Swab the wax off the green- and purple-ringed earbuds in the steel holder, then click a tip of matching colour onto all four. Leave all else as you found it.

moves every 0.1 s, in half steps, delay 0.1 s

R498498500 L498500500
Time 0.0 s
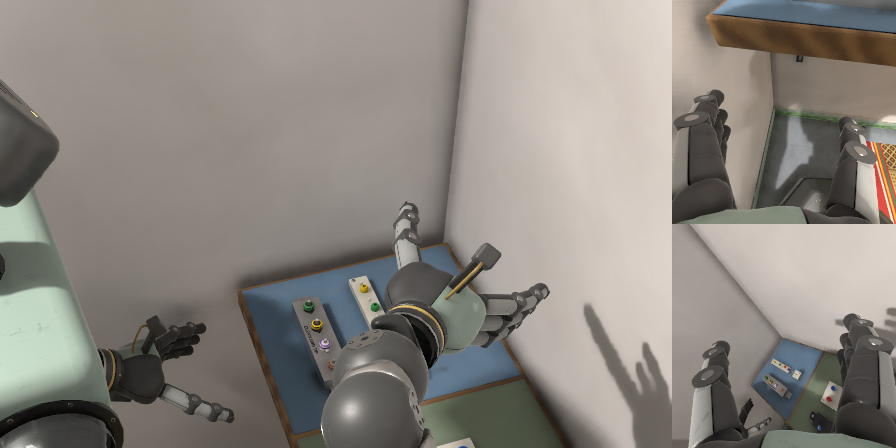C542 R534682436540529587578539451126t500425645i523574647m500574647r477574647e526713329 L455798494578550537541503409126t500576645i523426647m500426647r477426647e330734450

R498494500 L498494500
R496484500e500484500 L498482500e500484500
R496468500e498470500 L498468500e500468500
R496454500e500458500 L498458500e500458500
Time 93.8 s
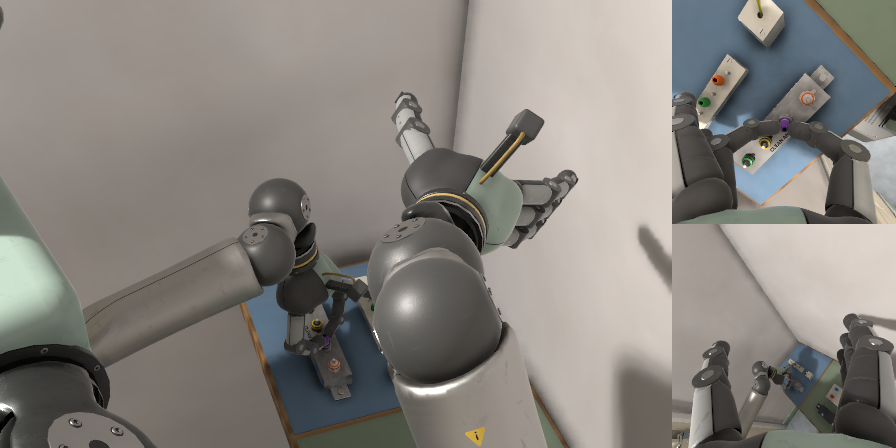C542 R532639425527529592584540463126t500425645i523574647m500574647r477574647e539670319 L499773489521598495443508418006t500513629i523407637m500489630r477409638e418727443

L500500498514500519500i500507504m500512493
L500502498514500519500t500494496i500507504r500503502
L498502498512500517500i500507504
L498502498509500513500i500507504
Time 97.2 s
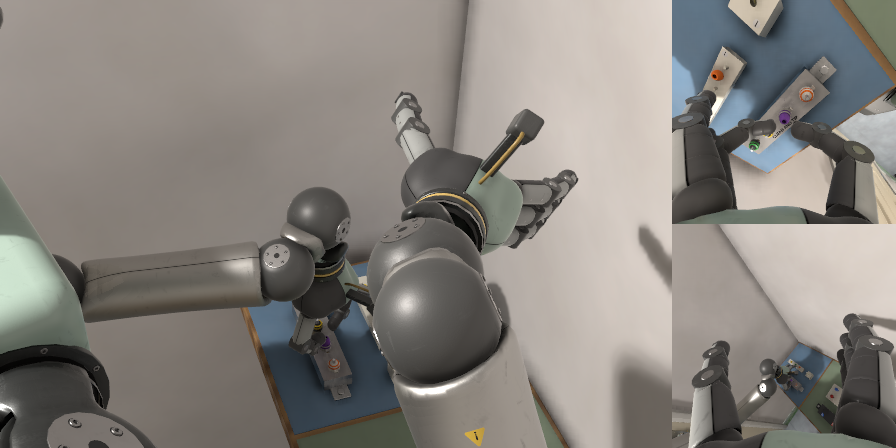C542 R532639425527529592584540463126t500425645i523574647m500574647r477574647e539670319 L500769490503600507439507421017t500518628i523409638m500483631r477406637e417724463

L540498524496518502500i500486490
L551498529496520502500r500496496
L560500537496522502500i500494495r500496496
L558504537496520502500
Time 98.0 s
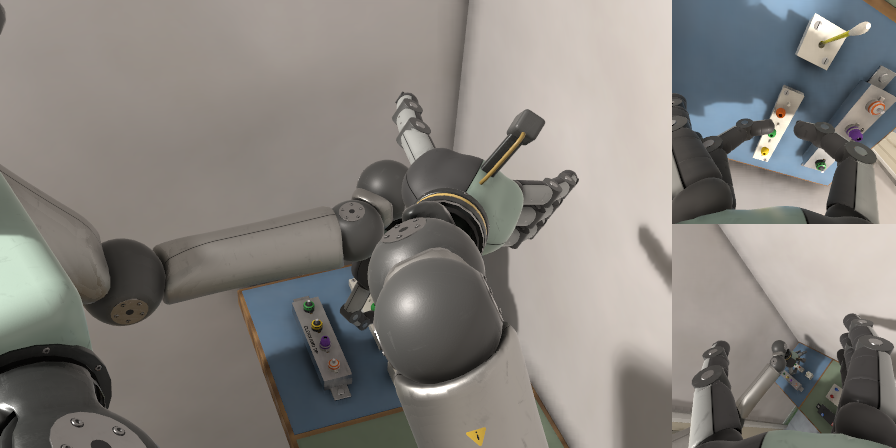C542 R532639425527529592584540463126t500425645i523574647m500574647r477574647e539670319 L519773500500600500419500441019t500520629i523398629m500482631r477398630e441714459

L500506502
L498500500500502500500
L496500500
hold
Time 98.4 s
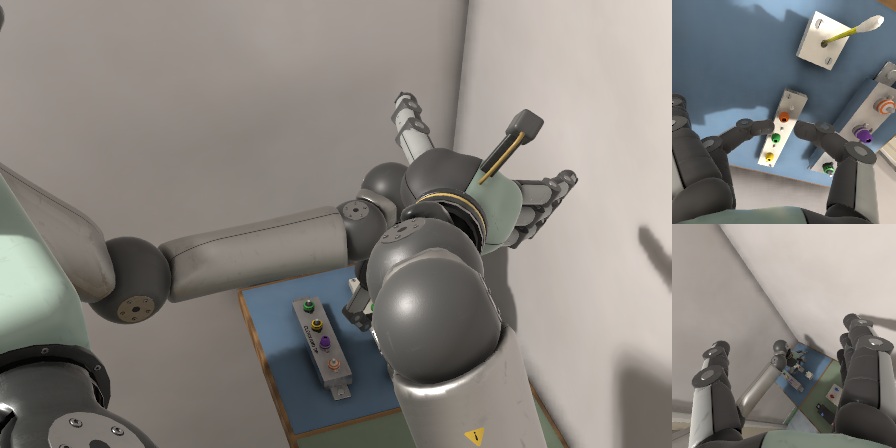C542 R532639425527529592584540463126t500425645i523574647m500574647r477574647e539670319 L519774501500600500417500444019t500520629i523398629m500482631r477397629e442713459

hold
hold
hold
L496498500
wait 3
L498502500
L498508500
L498510500
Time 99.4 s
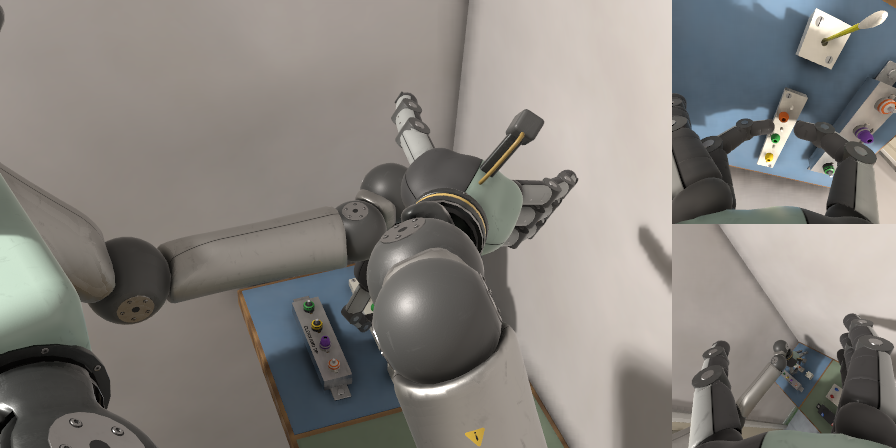C542 R532639425527529592584540463126t500425645i523574647m500574647r477574647e539670319 L519775501500600500418500443019t500520629i523398629m500482631r477397629e442713459

L498510498
L498508498
L498506500
L498504500
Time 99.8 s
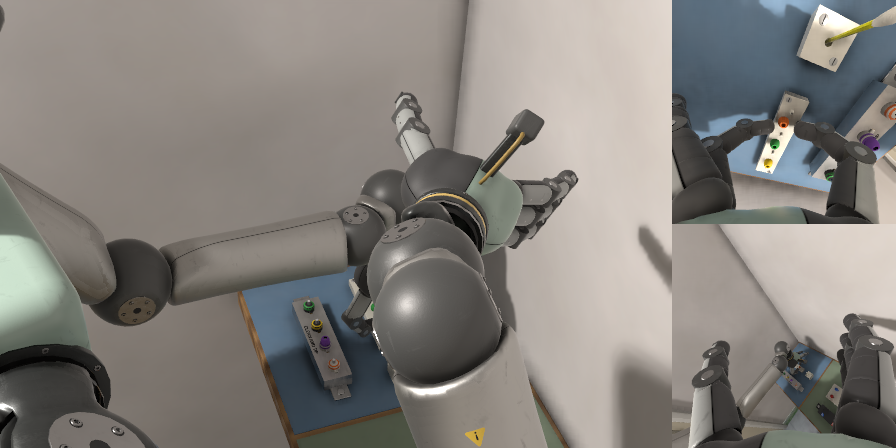C542 R532639425527529592584540463126t500425645i523574647m500574647r477574647e539670319 L519778501500600500418500443019t500520629i523398629m500482631r477397629e442713458

L498504500
hold
L498500500
L498500500
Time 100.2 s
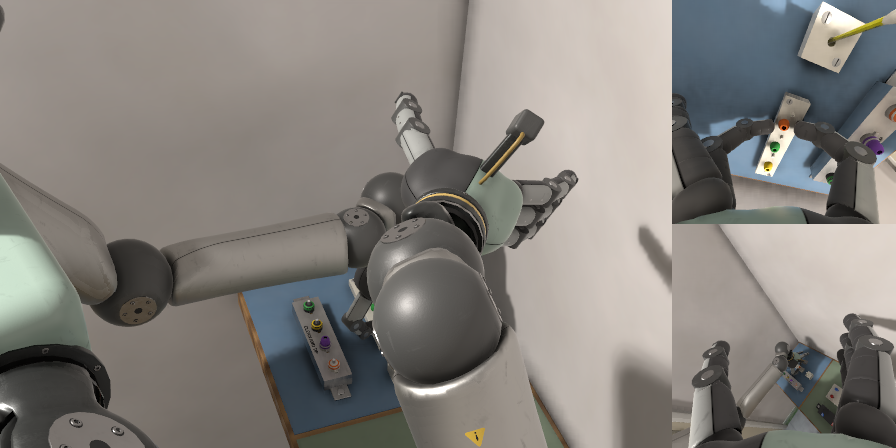C542 R532639425527529592584540463126t500425645i523574647m500574647r477574647e539670319 L519779501500600500417500444019t500520629i523398629m500482631r477397629e443713458

hold
hold
hold
L496500500
L496502500
hold
L498498500
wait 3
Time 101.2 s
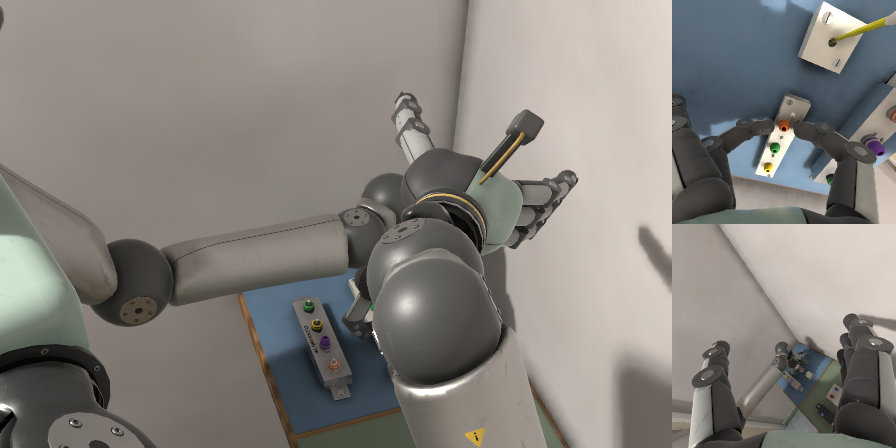C542 R532639425527529592584540463126t500425645i523574647m500574647r477574647e539670319 L519779501500600500417500444019t500520629i523398629m500482631r477397629e443713458

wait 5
Lt500497501m500504500
Lt500495500m500505500
Lm500505500
L496500500t500496500m500500499
Lt500497500
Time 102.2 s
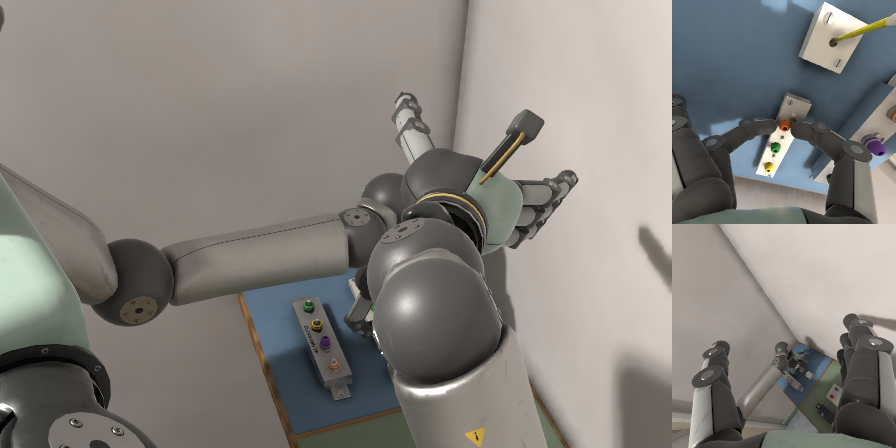C542 R532639425527529592584540463126t500425645i523574647m500574647r477574647e539670319 L519779501500600500417500444013t500515629i523398629m500484631r477397629e443713458

Lt500497500
Lt500497500
Lt500497500
Lt500497500
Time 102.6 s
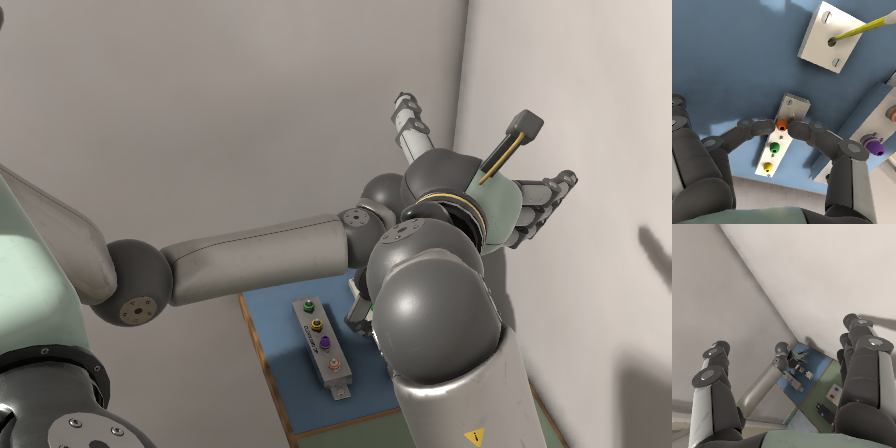C542 R532639425527529592584540463126t500425645i523574647m500574647r477574647e539670319 L519779501500600500417500444011t500512629i523398629m500483631r477397629e443713458

Lt500497500
Lt500497500
Lt500497500
Lt500501500m500502499
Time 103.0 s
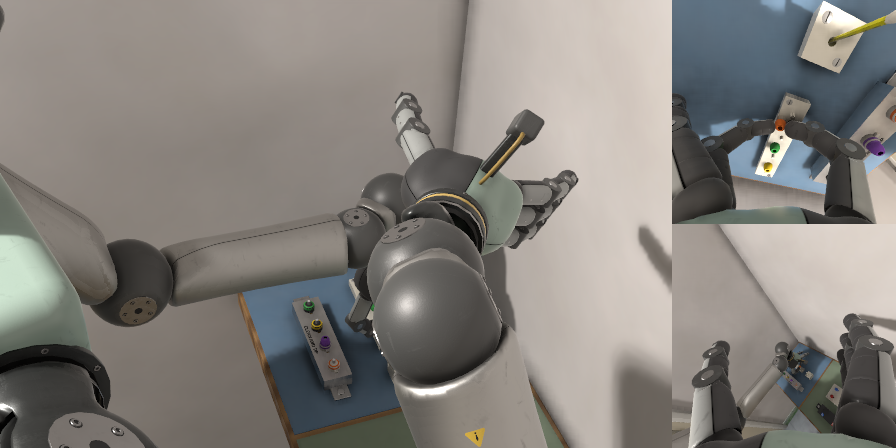C542 R532639425527529592584540463126t500425645i523574647m500574647r477574647e539670319 L519779501500600500417500444008t500509629i523398629m500483631r477397629e443713458

Lt500500498i500502502m500506497r500503503
Lt500498497i500505504m500509495r500506505
Li500506505m500510495
L496494500t500496498i500506505m500507497r500506505
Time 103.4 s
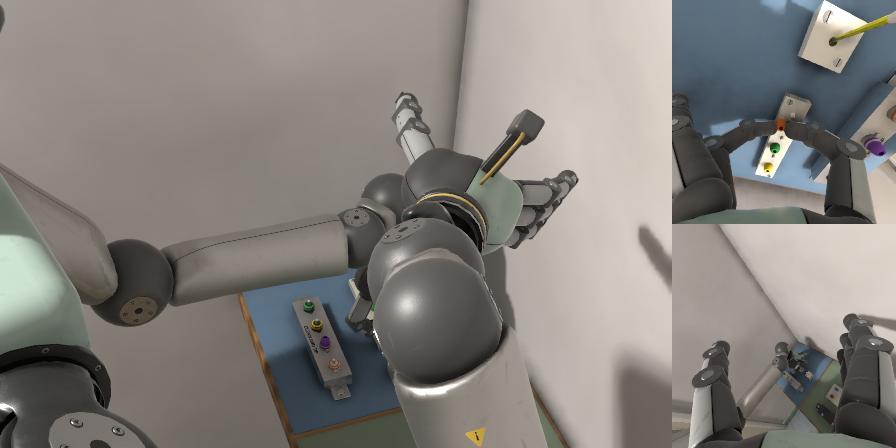C542 R532639425527529592584540463126t500425645i523574647m500574647r477574647e539670319 L519779501500600500417500444005t500510628i523403633m500487629r477403634e443713458

L498490500i500506505m500506498r500506505
L496480498502500498500i500507505r500506505
L494464497502498498500i500507504m500506498r500507505
L480460484502496496500t500495498i500507504
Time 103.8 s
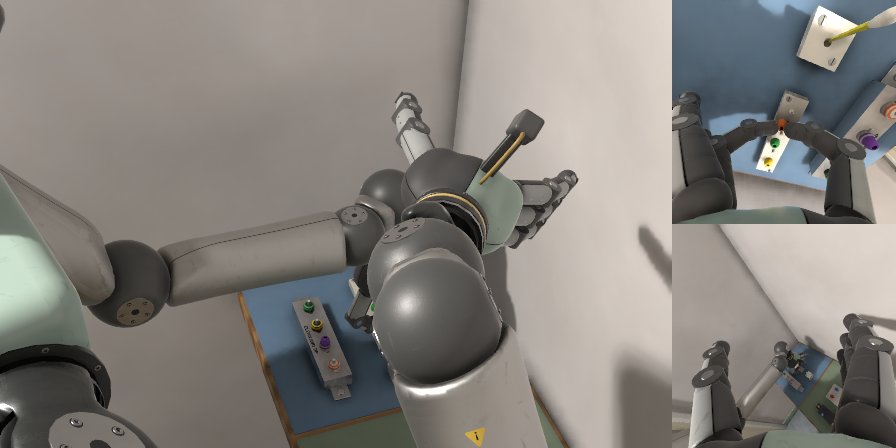C542 R532639425527529592584540463126t500425645i523574647m500574647r477574647e539670319 L519775500501600500418501443004t500509628i523410638m500487629r477408638e441714458

L462468463502494496500i500507504m500507497
L447482445502494496500i500507504r500502501
L440492437502496496500i500507504r500502501
L444498443502496498500t500495497i500507503m500508497r500502501
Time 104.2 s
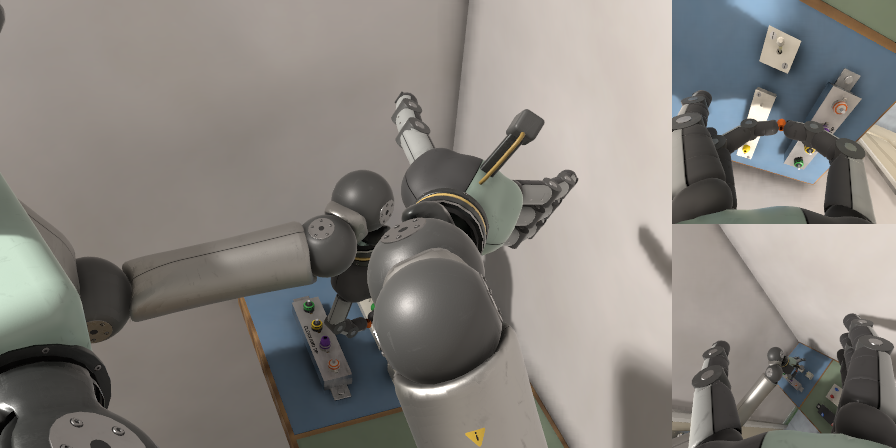C542 R532639425527529592584540463126t500425645i523574647m500574647r477574647e539670319 L507770488505600503420506440004t500509628i523418643m500487630r477413641e426722457

L453500454502494498500r500503502
L464500463502494498500
L476500476
L485500485500498498500
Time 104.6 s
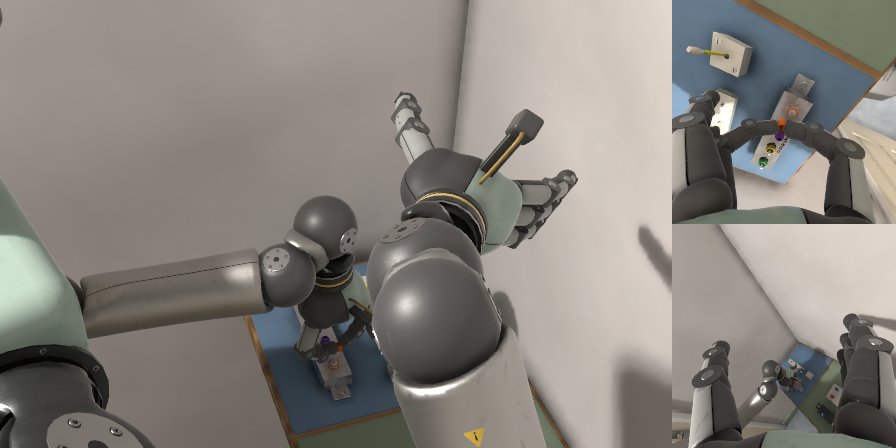C542 R532639425527529592584540463126t500425645i523574647m500574647r477574647e539670319 L501770481506600505422508437004t500509628i523422645m500487630r477415642e416726457

hold
Lm500508496r500499499
hold
hold
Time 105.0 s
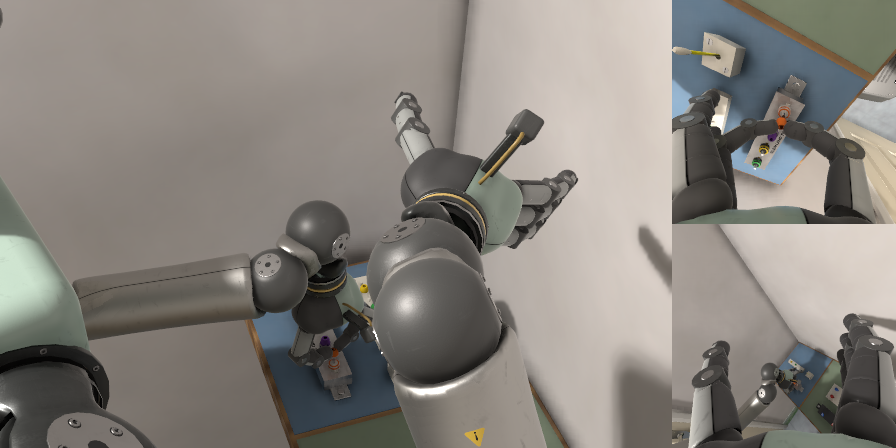C542 R532639425527529592584540463126t500425645i523574647m500574647r477574647e539670319 L501770481507600505423508437005t500509629i523422645m500486631r477415642e415726456

Lm500509495r500502501
hold
L496498498
L496500498r500503501
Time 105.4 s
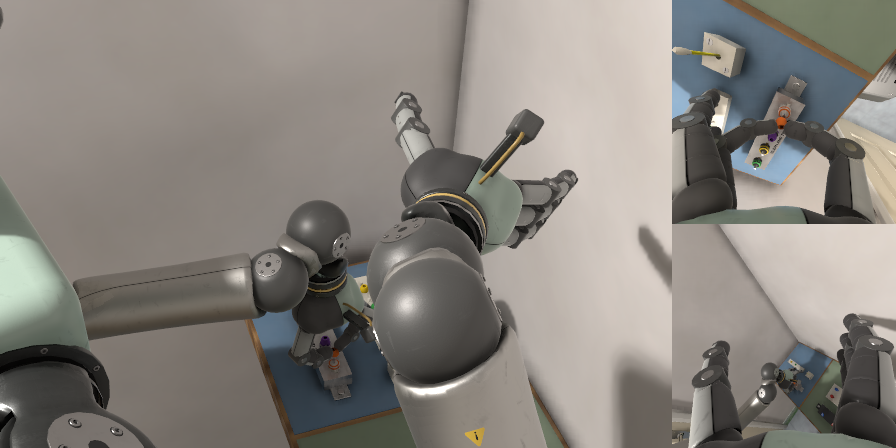C542 R532639425527529592584540463126t500425645i523574647m500574647r477574647e539670319 L501770480507600505423508437005t500509629i523422645m500486631r477417643e414726456

L496502498
L496506498
L496506498r500503501
L498506500
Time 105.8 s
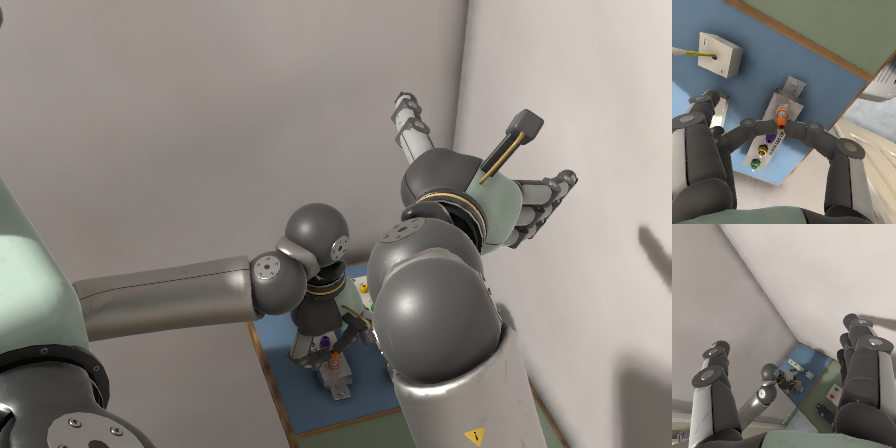C542 R532639425527529592584540463126t500425645i523574647m500574647r477574647e539670319 L500771480507600505423508437005t500509629i523422645m500486631r477420644e414726456

L498506500
L498506500
L498504500
L496504500
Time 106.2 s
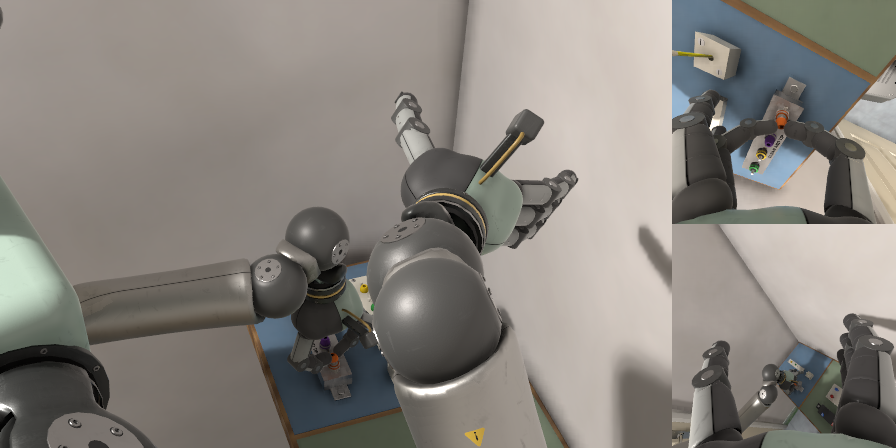C542 R532639425527529592584540463126t500425645i523574647m500574647r477574647e539670319 L500772480507600505423508437005t500509629i523422645m500486631r477421645e414726455

L496504500
L498498500
L498498500
hold
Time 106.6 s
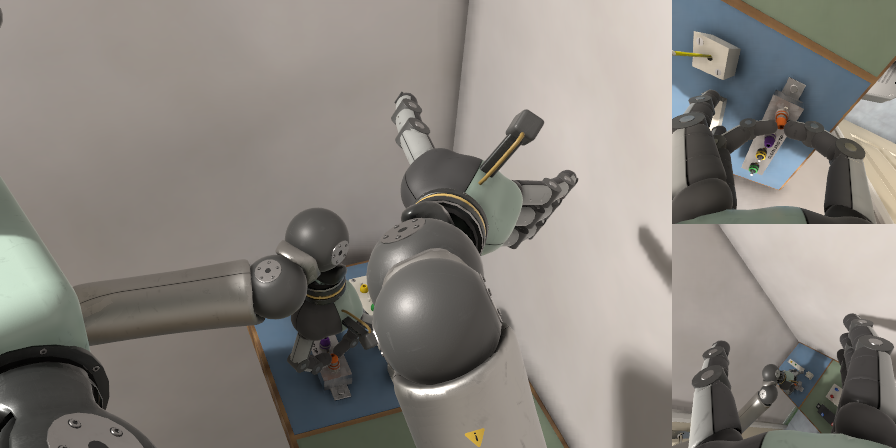C542 R532639425527529592584540463126t500425645i523574647m500574647r477574647e539670319 L500773480507600505423508437005t500509629i523422645m500486631r477421645e414726455

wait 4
L496500500
L496502500
L496504500
hold
L496504500
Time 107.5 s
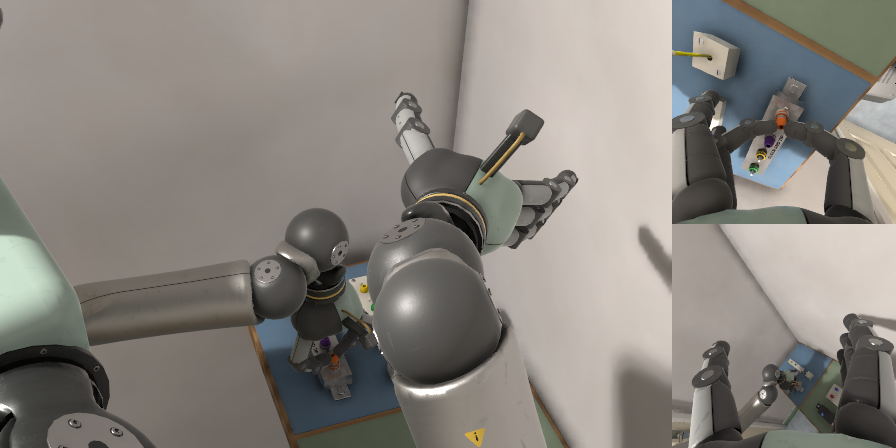C542 R532639425527529592584540463126t500425645i523574647m500574647r477574647e539670319 L500773480507600505423508437006t500509629i523422645m500485631r477421645e414726454

hold
hold
L496504500t500494496i500499500m500512493
L496506500t500490494i500498500m500518489r500499500
L494510501t500488492i500499500m500520487
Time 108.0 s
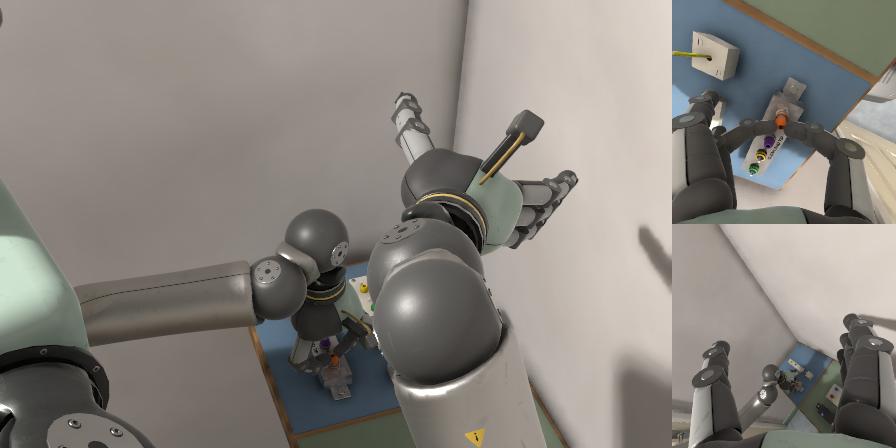C542 R532639425527529592584540463126t500425645i523574647m500574647r477574647e539670319 L500773480507600505423508437006t500509628i523421644m500485631r477421644e414727454

L494512499r500501500
L494512499i500501500
L494516499t500489493
L494518499
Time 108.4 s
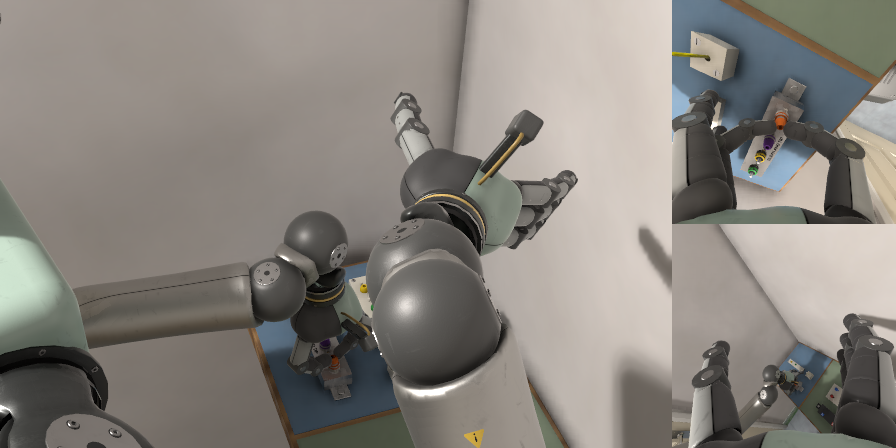C542 R532639425527529592584540463126t500425645i523574647m500574647r477574647e539670319 L500774480507600505423509437006t500509628i523422645m500485630r477422645e414727453

L492518499
hold
L492516499
hold
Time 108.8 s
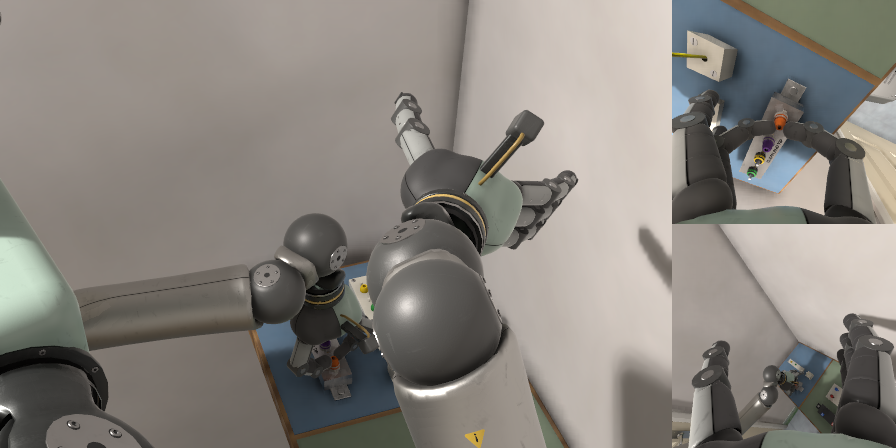C542 R532639425527529592584540463126t500425645i523574647m500574647r477574647e539670319 L500774480507600505423509437006t500508627i523422645m500484630r477422645e414727453

hold
L494506501t500492496i500501500m500517492
L496498500t500497499i500501500m500506498
L498496500t500501500i500499500m500501500
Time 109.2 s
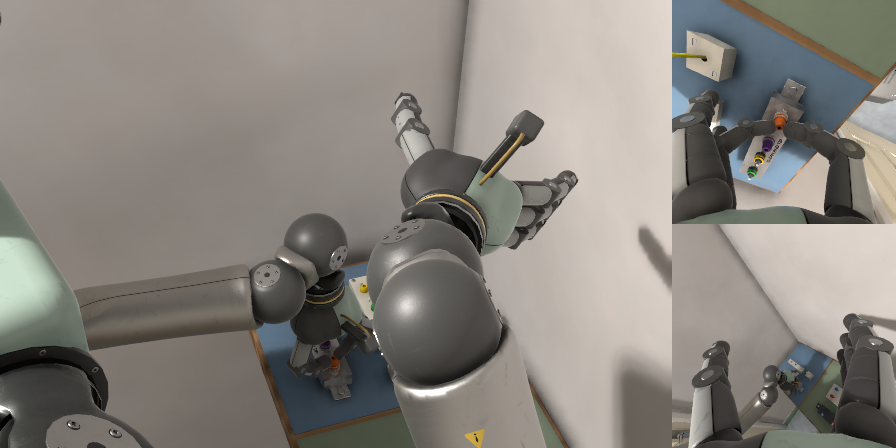C542 R533639425527529592584540463126t500425645i523574647m500574647r477574647e539670319 L500774480507600505423508437006t500508627i523423645m500484630r477422645e414727453

L498494500i500499500m500499500
L496492500t500501499
L496488500t500502500m500498500
L498482498t500504500i500499499m500497500r500498499
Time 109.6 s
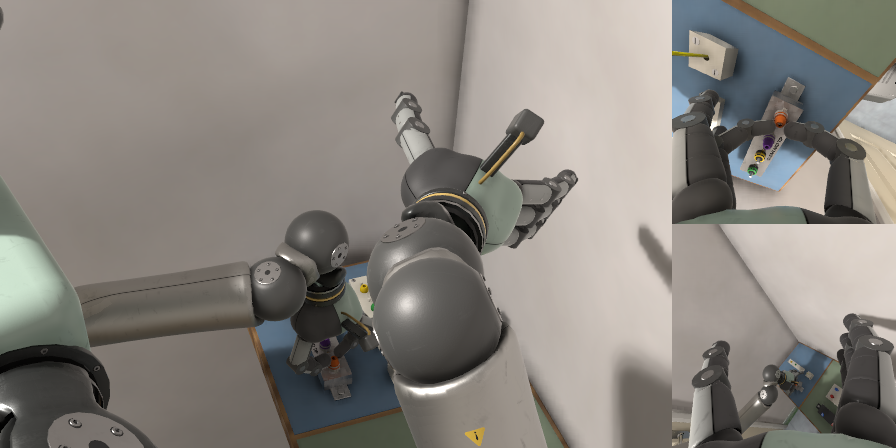C542 R532639425527529592584540463126t500425645i523574647m500574647r477574647e539670319 L500773480507600505423508437008t500509627i523421645m500483630r477422645e414727454

L500478502t500507501i500491496m500497500r500491496
L508484519498500502500t500508501i500484491r500484491
L518492538t500507501i500484490m500501500
L532496559498500502500t500505501i500487491r500487492
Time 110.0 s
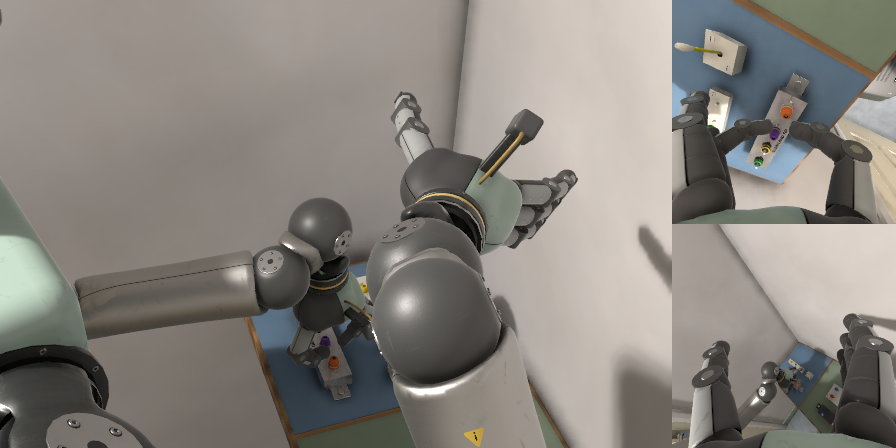C542 R532639425527529592584540463126t500425645i523574647m500574647r477574647e539670319 L503770486505600504423506437018t500517628i523406636m500481630r477408637e417725457

L539498577498500504500i500490493r500491494
L544500584496500504500i500493495r500492494
L542504584r500496496
L535510573498500502500r500497497
